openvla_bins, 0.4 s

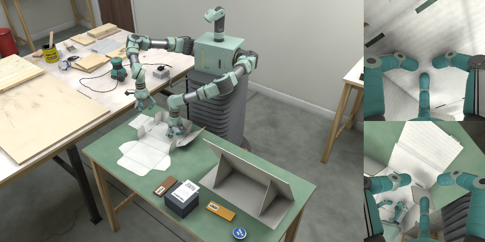R -229 -71 1951, 7 84 54, 54 -49 69, 47, tips 0 -31 134, 27 15 133, -27 16 134. L -48 86 1901, -3 81 59, -56 47 -68, 23, tips 0 22 129, 16 -10 126, -16 -9 127. Base. Camera 1236, -4 -79 -62

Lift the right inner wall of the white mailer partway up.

93 155 156 123 74 78 61 128 126 131 123 125 125 133 125 125 128 128 128 128 128 128 63 128 128 128 128 128 128 128 128 128 128 128 128
